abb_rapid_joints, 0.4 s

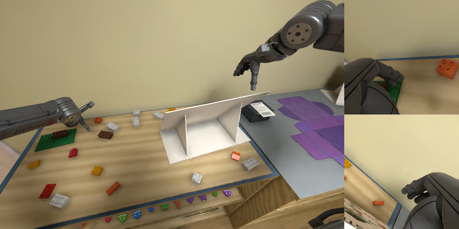R joints -10 123 19 108 104 -53 32, 503 -349 335, 0 0 -100, 100 0 0, 81, tips 13 -10 103, 18 89 104, 3 90 105, -11 90 102, -24 88 86. L joints 99 43 -120 82 59 -59 102, 648 308 91, 10 -10 -99, -71 -70 0, 78, tips 13 6 104, 20 -84 106, 6 -84 105, -9 -34 55, -18 -33 50. Torso joints 670. Base. Head -12 43. Camera 135 -17 566, 72 -15 -68, -20 -98 0
T_ROB_R: MoveAbsJ [-10.2,122.9,18.7,107.8,103.9,-52.9,32.0], vmax, fine, tool0;
T_ROB_R: g_MoveTo 80.6;
T_ROB_R: Set_thumb [12.5,-10.4,103.3];
T_ROB_R: Set_index [17.8,89.0,104.3];
T_ROB_R: Set_middle [3.3,89.6,105.3];
T_ROB_R: Set_ring [-10.6,89.9,102.2];
T_ROB_R: Set_little [-23.7,87.8,85.8];
T_ROB_L: MoveAbsJ [98.8,42.6,-120.2,81.8,58.6,-59.5,102.4], vmax, fine, tool0;
T_ROB_L: g_MoveTo 77.6;
T_ROB_L: Set_thumb [12.7,5.9,104.3];
T_ROB_L: Set_index [20.0,-84.2,105.9];
T_ROB_L: Set_middle [5.5,-84.4,105.4];
T_ROB_L: Set_ring [-8.7,-34.4,54.7];
T_ROB_L: Set_little [-18.2,-32.9,49.7];
Set_torso [670.4];
Set_base [0.0,0.0,0.0];
Set_head [-11.7,42.6];

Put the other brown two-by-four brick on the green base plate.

T_ROB_R: MoveAbsJ [-10.1,122.9,18.6,108.0,103.8,-52.8,32.1], vmax, fine, tool0;
T_ROB_L: MoveAbsJ [98.1,29.6,-121.4,83.3,61.6,-75.9,133.3], vmax, fine, tool0;
T_ROB_L: g_MoveTo 77.2;
T_ROB_L: Set_thumb [12.7,5.8,104.4];
T_ROB_L: Set_index [20.0,-84.1,105.9];
T_ROB_L: Set_middle [5.6,-84.0,105.3];
T_ROB_L: Set_ring [-8.7,-33.6,55.3];
T_ROB_L: Set_little [-17.5,-33.2,49.1];
